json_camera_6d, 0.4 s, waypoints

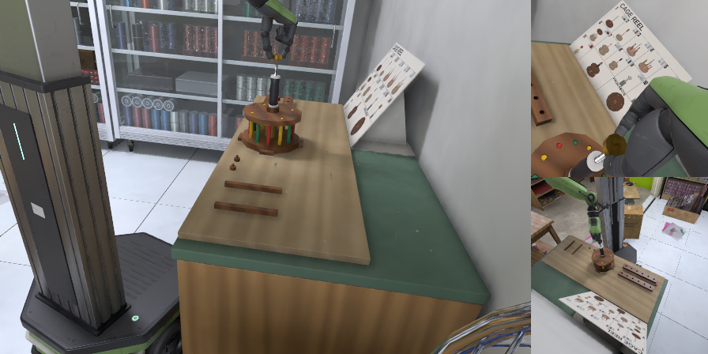R 31 -324 946, -3 87 49, 89 -20 40, 14, tips 15 26 124, 16 66 125, 6 45 63, -10 42 56. Base. Camera 1169, 7 -88 -48
{"arm": {"position": [0.031, -0.324, 0.946], "rotation": [-0.448, -0.453, 0.771, 0.893, -0.195, 0.404], "gripper": 0.014, "thumb": [0.015, 0.026, 0.124], "index": [0.016, 0.066, 0.125], "middle": [0.006, 0.045, 0.063], "ring": [-0.010, 0.042, 0.056]}, "base": [0.000, 0.000, 0.000]}

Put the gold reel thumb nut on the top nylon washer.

{"arm": {"position": [0.032, -0.315, 0.952], "rotation": [-0.452, -0.445, 0.773, 0.892, -0.204, 0.405], "gripper": 0.000, "thumb": [0.016, 0.038, 0.122], "index": [0.017, 0.055, 0.123], "middle": [0.006, 0.044, 0.063], "ring": [-0.010, 0.042, 0.056]}, "base": [0.000, 0.000, 0.001]}
